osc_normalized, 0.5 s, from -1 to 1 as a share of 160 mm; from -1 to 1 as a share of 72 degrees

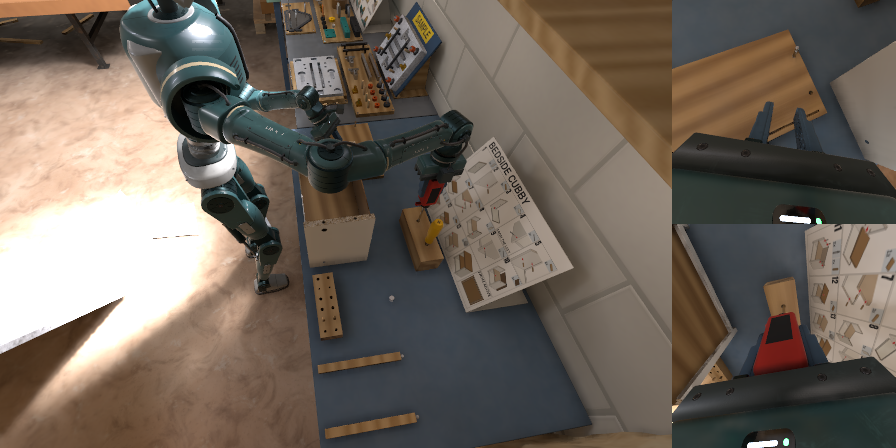R 544 -456 1038, -1 -5 -100, 99 -15 -1, 42. L 414 -93 904, 40 -41 -82, -73 -69 -1, 30. Base. Camera 110 -866 1712, 19 50 -85, 94 -34 1

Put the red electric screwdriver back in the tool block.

[-0.001, -0.001, -0.272, 0.000, 0.000, 0.000, 0.63, 0.000, 0.000, 0.000, 0.000, 0.000, 0.000, 0.46, 0.000, 0.000, 0.000]
